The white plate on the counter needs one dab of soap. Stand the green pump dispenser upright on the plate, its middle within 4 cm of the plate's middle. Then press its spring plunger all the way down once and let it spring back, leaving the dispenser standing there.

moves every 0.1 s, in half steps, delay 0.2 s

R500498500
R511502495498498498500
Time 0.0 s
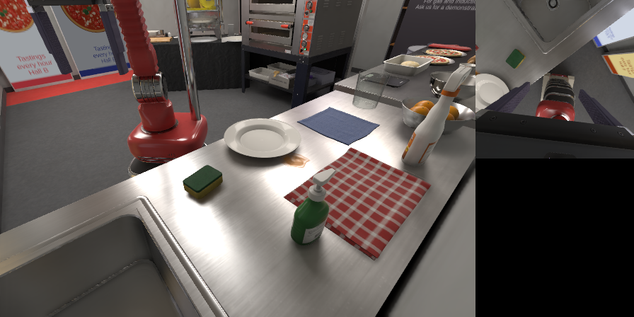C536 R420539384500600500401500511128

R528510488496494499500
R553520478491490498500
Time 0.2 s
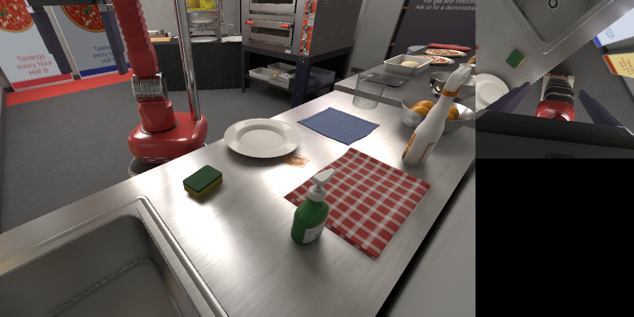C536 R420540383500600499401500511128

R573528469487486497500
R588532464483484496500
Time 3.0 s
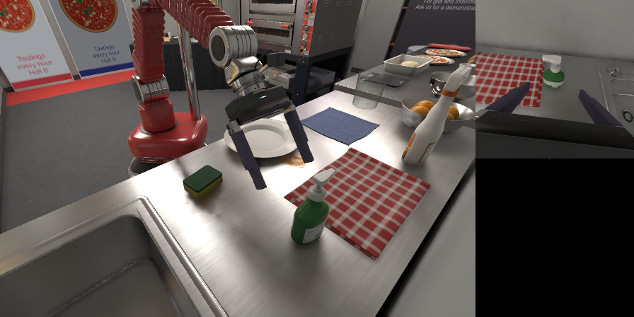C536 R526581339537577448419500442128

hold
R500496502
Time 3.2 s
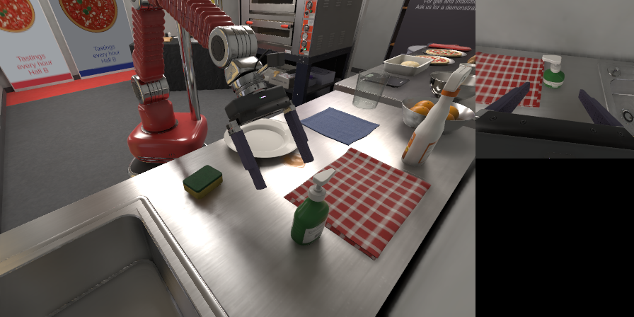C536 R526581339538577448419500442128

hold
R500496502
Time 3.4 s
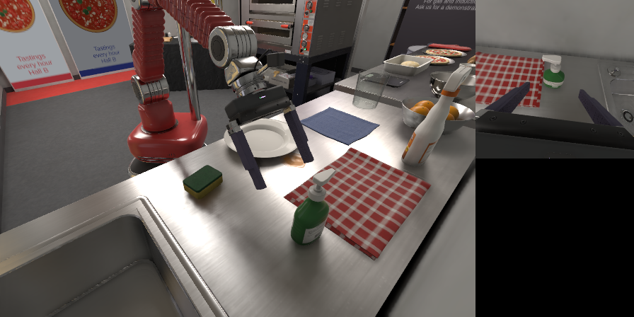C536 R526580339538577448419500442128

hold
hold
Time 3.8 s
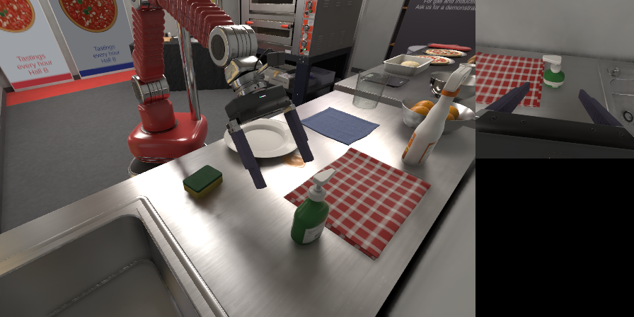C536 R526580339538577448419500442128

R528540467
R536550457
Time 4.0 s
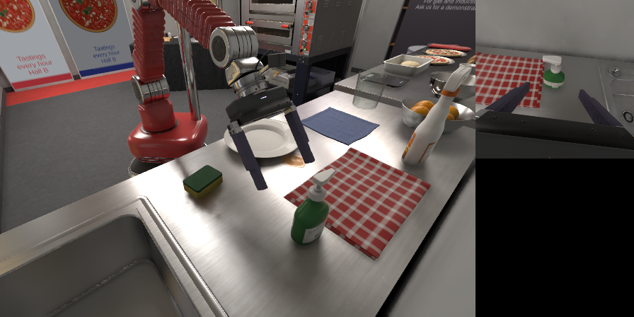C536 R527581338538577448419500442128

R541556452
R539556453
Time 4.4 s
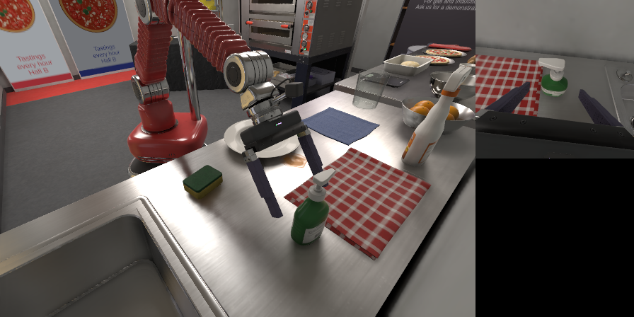C536 R535594328537577448419500442128

R520530477
R515524482
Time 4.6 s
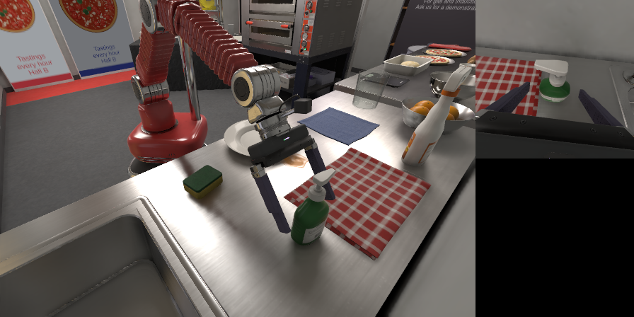C536 R538597325537577448419500442128

R506512490
hold
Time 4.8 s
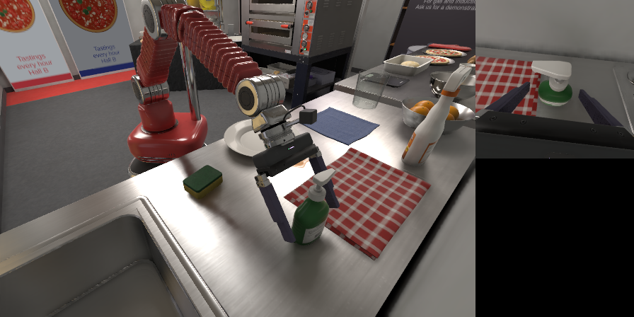C536 R539601323537577448419500442128

R500496500
R500496500500500500460
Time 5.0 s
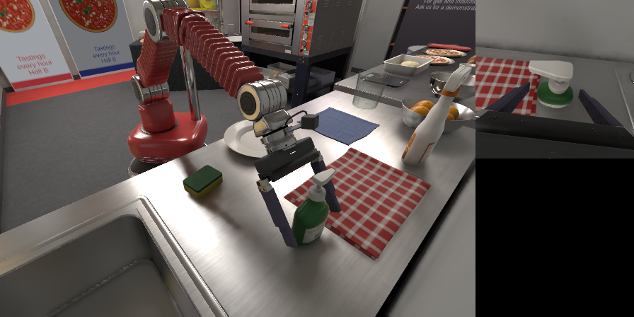C536 R540602322537577448419500442128

R500498500500500500460
R500498500500500500460
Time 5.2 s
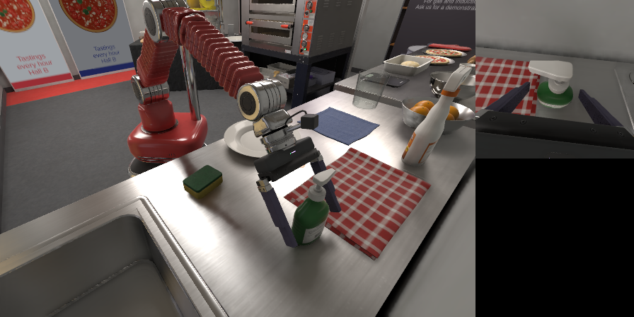C536 R540602322537577448419500442128

hold
hold
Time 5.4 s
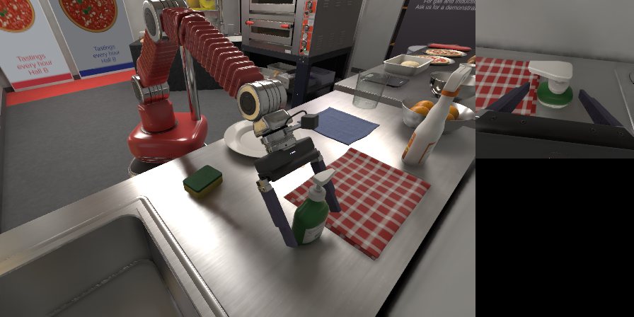C536 R540602322537577448419500442128

R500496502500500500460
R500496502500500500460
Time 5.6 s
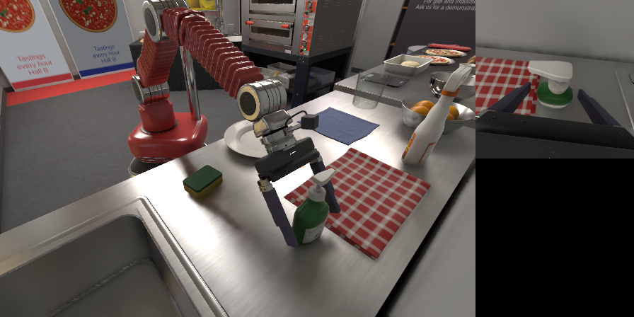C536 R540602322537577448419500442114

R500498500500500500460
R500498500500500500460
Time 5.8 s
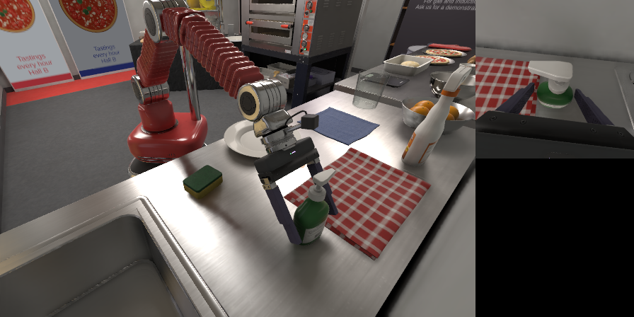C536 R540602322537577448419500442096

R500498500500500500460
R500496502500500500460
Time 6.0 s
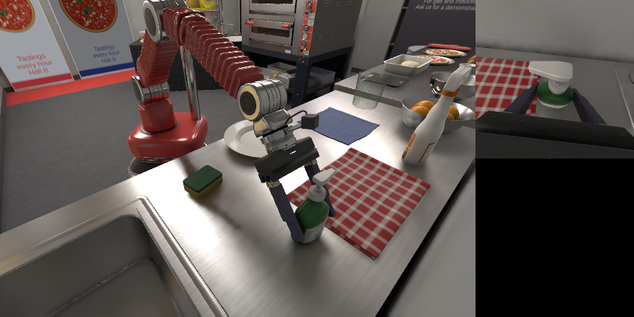C536 R540602322537577448419500442082

R500496500500500500490
R500496500500500500490
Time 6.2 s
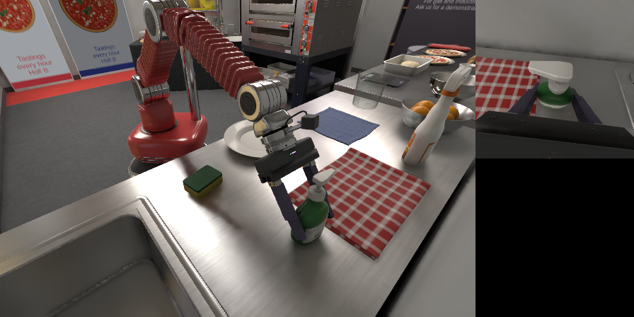C536 R540602322537577448419500442077

R500496500500500500490
hold
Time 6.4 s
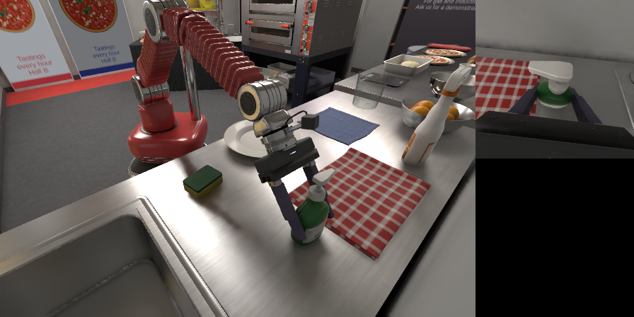C536 R540602322537577448419500442076

hold
hold
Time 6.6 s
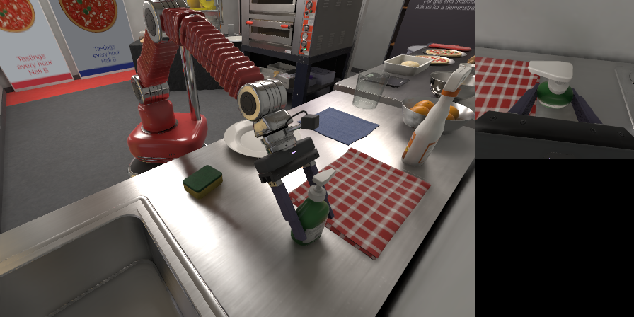C536 R540602322537577448419500442076

hold
R499476506
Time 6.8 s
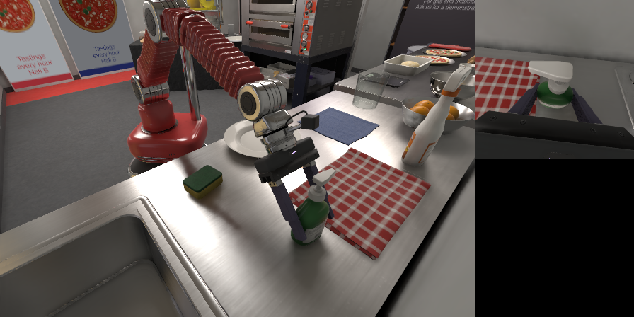C536 R540602322537577448419500442076

R497452515
R495426532498498500500
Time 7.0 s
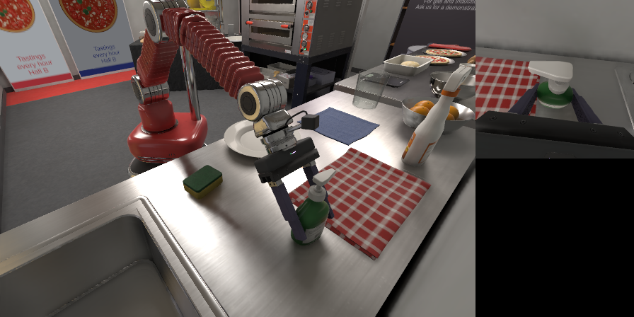C536 R540601322537577448419500442076

R491420551500496500500
R487430579500492500500
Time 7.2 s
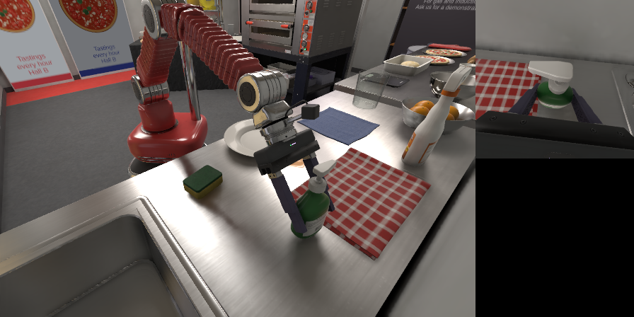C536 R540596324537577448419500442076

R482454596500490500500
R481476609500488500500
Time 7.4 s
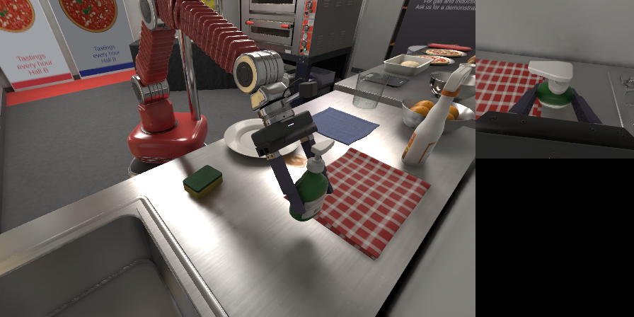C536 R538587332539576449420500439076

R479488611502486502500
R480494613502486502500
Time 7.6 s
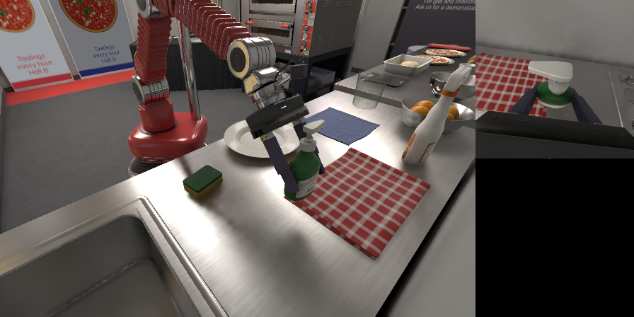C536 R536584343541576450423500436076

R480494613502486500500
R480494613500486500500
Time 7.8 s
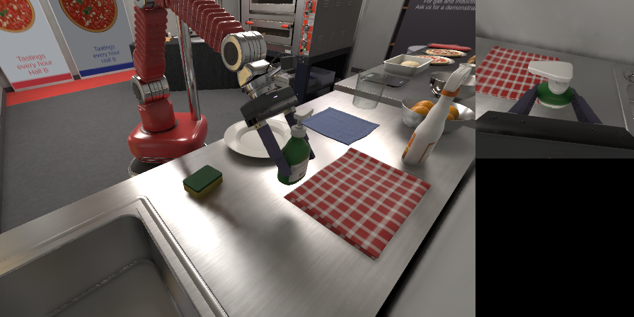C536 R534584355544576452426500433076

R480494613500486502500
R482496613502484502500
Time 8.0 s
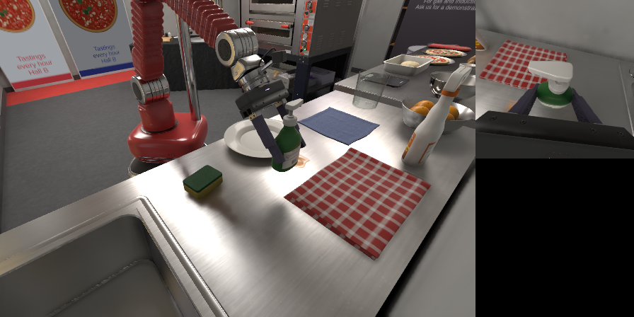C536 R532583366546576454430500429076

R480496613502484500500
R480496613502486500500
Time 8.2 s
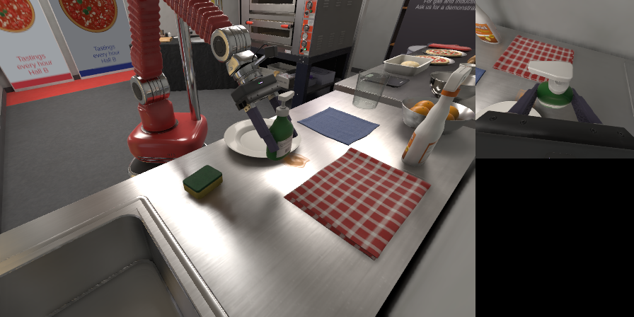C536 R530583378548576457434500425076

R480496613500486502500
R482500613500486502500
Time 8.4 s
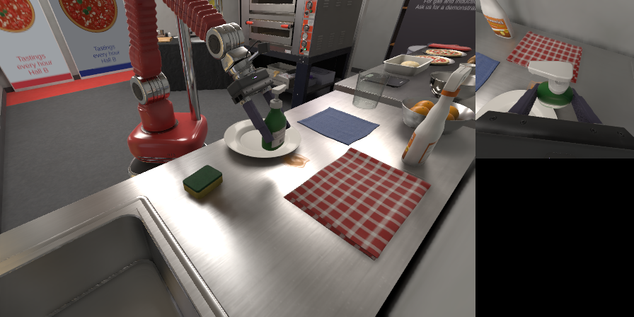C536 R529583387550576459437500423076

R481506611502486500500
R483522598502488500500
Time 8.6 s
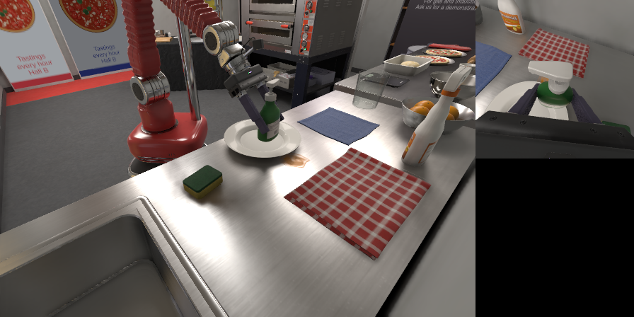C536 R527583399552576461440499420076

R487536579
R491538553500496502500
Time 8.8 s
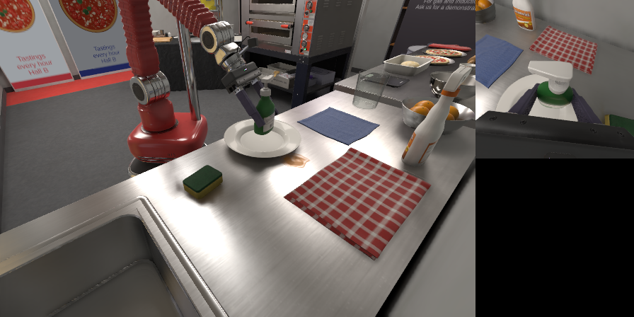C536 R524585412554576464445500417076

R495530534
R498520517502498500500
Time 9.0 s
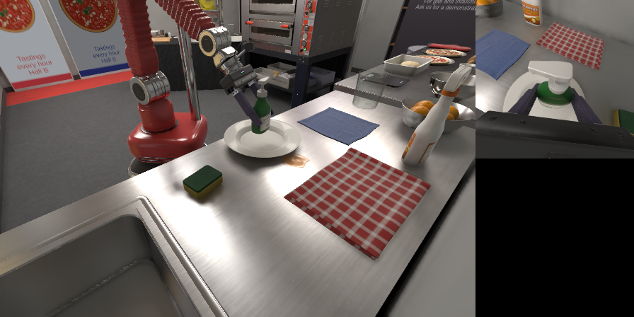C536 R523589417554576465446500416076

R500510508
R498502502
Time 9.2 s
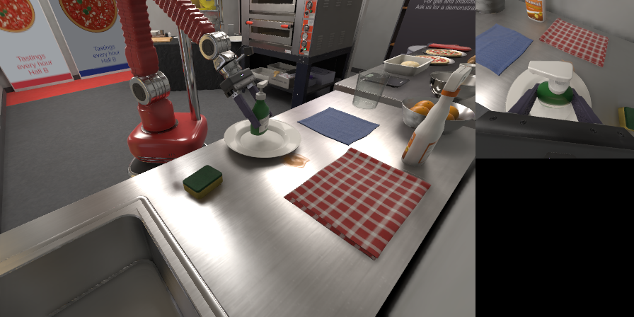C536 R523592420554576465446500416076

hold
hold
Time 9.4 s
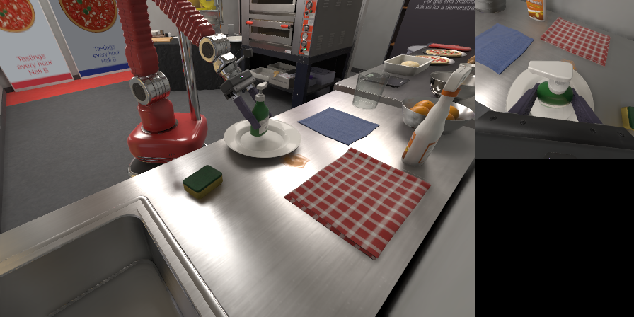C536 R523593420555576466447500415076

hold
R500510500
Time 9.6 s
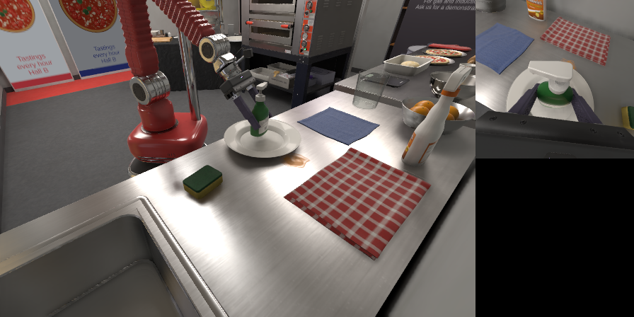C536 R523593420555577466447500415076

R500524500
R500530500
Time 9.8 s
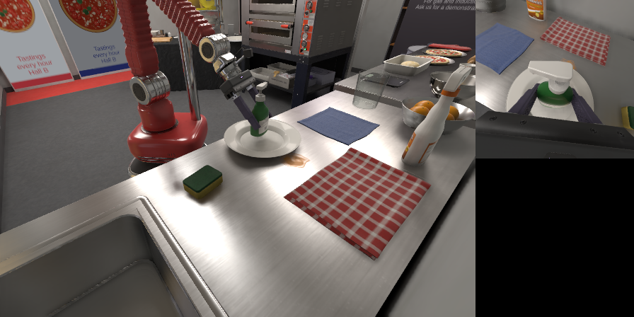C536 R523594420555577466447500415076

R498526500
R498522500
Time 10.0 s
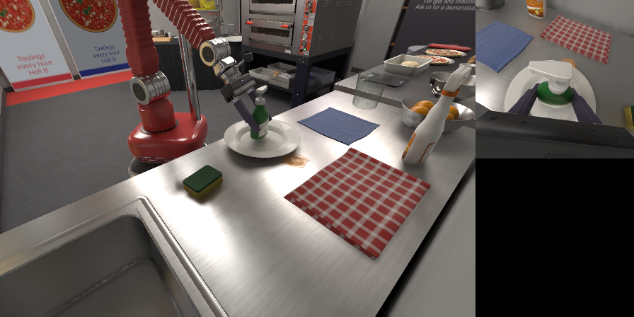C536 R523598420555577466447500415076

R498516502
R500508502
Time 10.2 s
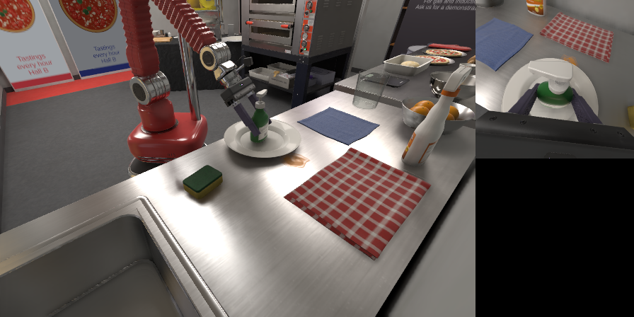C536 R523600420555577466447500415076

hold
hold
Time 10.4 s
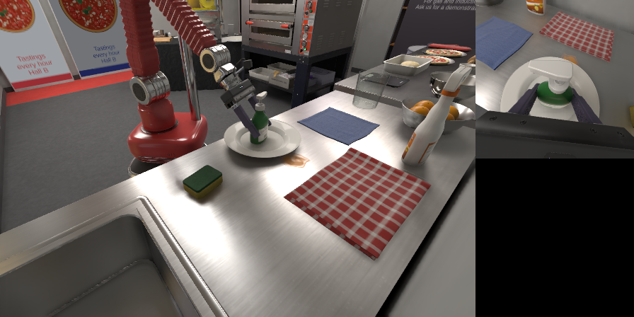C536 R523601420555576466447500415076

R500506502500500502532
hold
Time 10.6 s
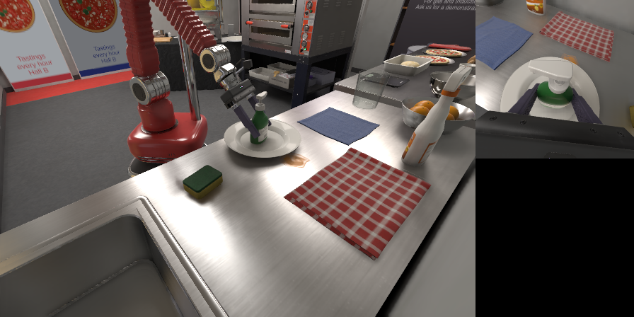C536 R523601420555576466447500415076

hold
hold
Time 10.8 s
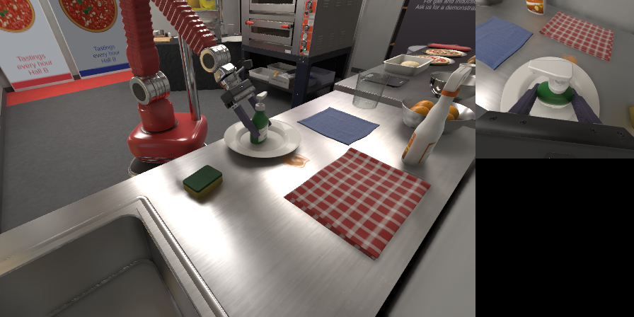C536 R523601420555576466447500415076

hold
hold
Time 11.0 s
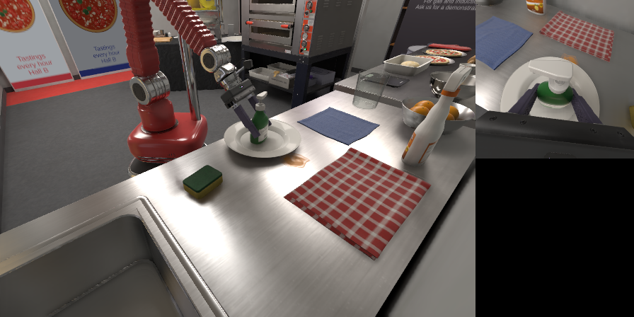C536 R523602420554577466447500415084

hold
hold
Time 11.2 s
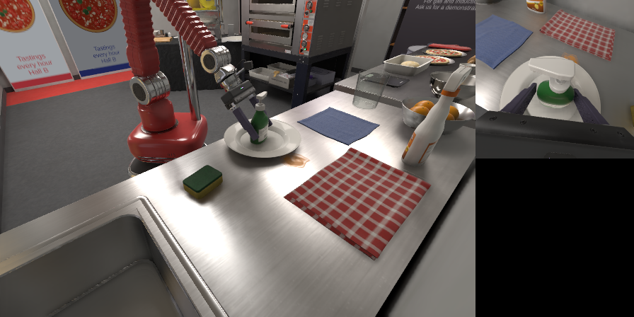C536 R523602420554577466447500415102

hold
hold
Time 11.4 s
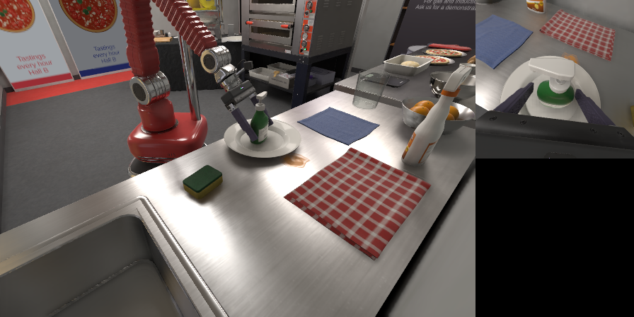C536 R523602420554577466447500415108

hold
hold
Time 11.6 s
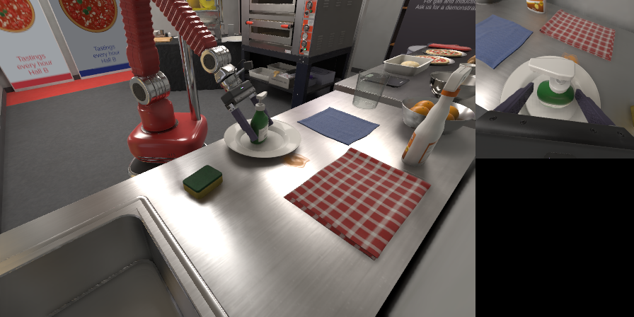C536 R523602420554577466447500415108

R498478500503500505500
R496454501509500514500
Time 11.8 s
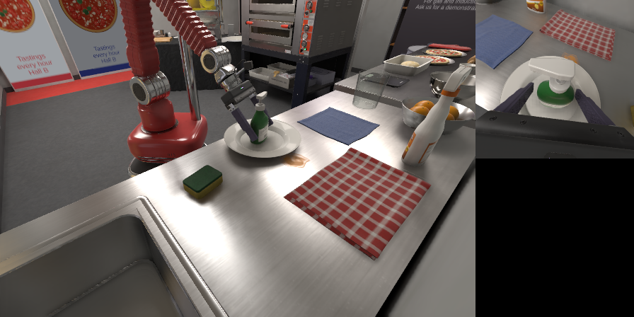C536 R523602420554577466447500415108

R495428503515500523500
R495410505519500529500
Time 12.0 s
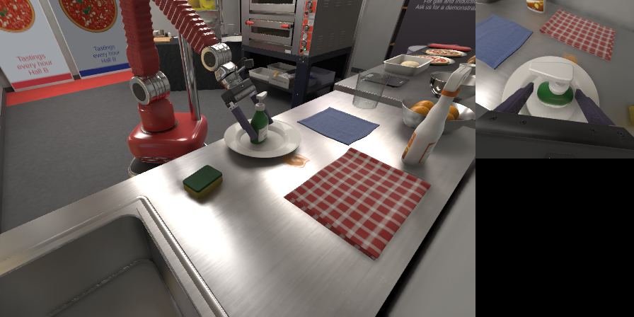C536 R523598420551580468447500415108

R493398506519500533500
R493398506522500534460
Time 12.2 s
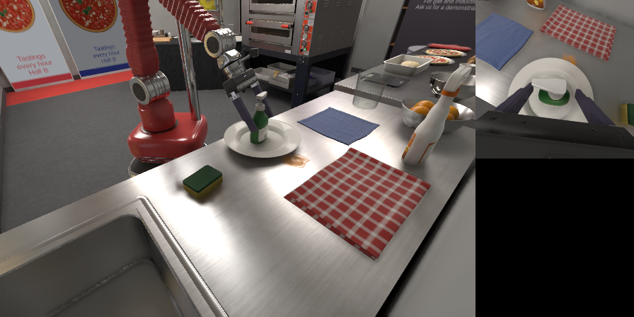C536 R522589421543586473446500416108

R493408506522500534460
R493424504522498534460
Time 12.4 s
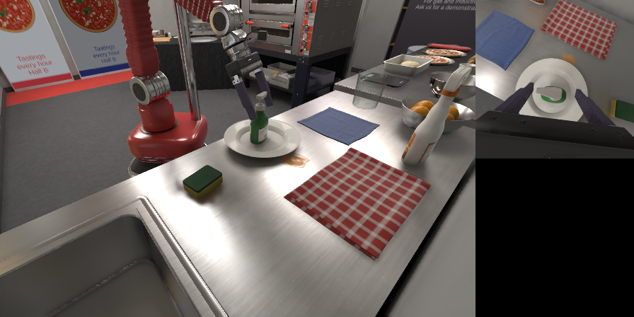C536 R521578422532593480446500416108

R495442503522498534500
R497456503521500532460
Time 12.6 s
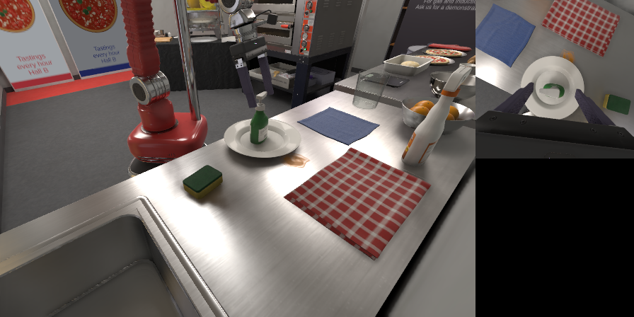C536 R520572422524596485446500416108

R498468502516500527460
R498478502513500520460
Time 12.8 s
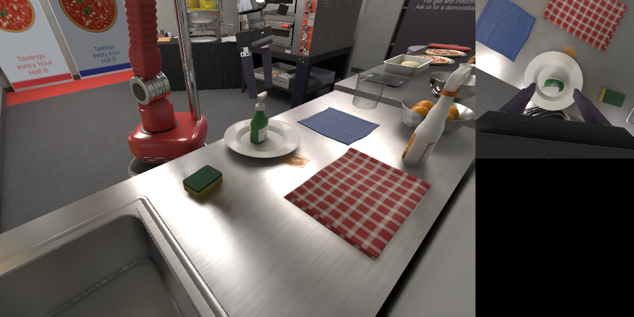C536 R520565422510599494447500415089

R498488502507500513460
R498496500503500505460
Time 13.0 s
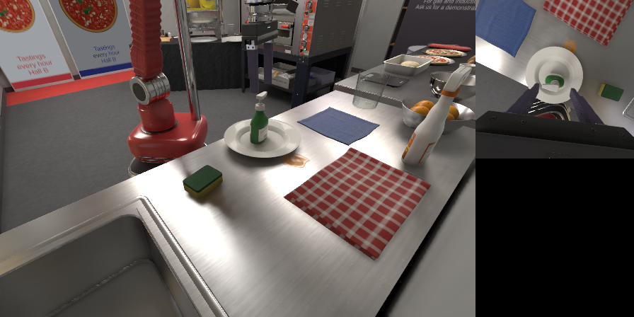C536 R519563422504600498447500415076

R500498500500500500460
R500500500500500500460
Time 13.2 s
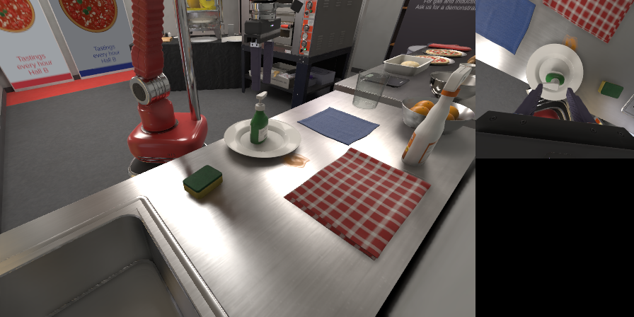C536 R519562423500600500447500415053

R500498500500500500460
R500498500500500500465
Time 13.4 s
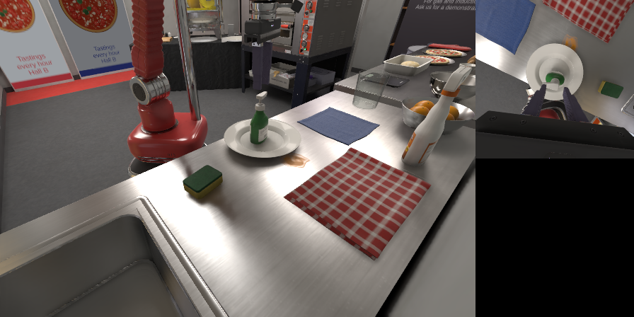C536 R519562423500600500447500415040

hold
hold
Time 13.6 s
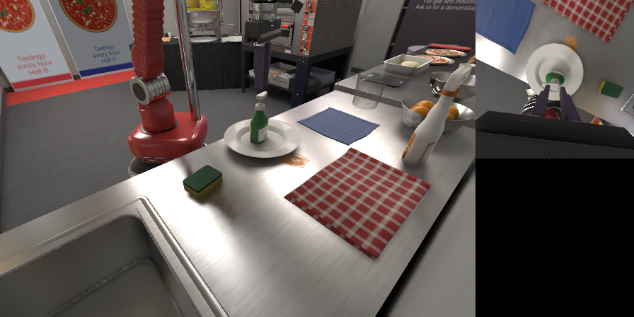C536 R519562423500600500447500415022

hold
hold
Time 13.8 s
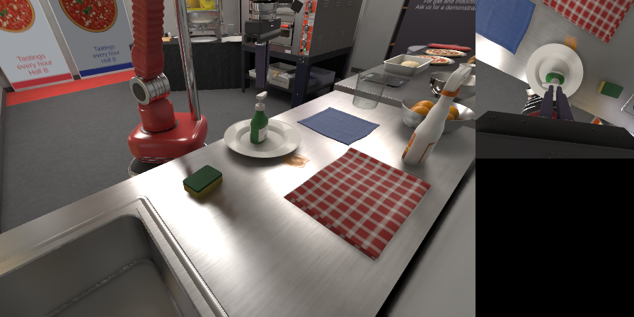C536 R519562423500600500447500415004

hold
R498512500
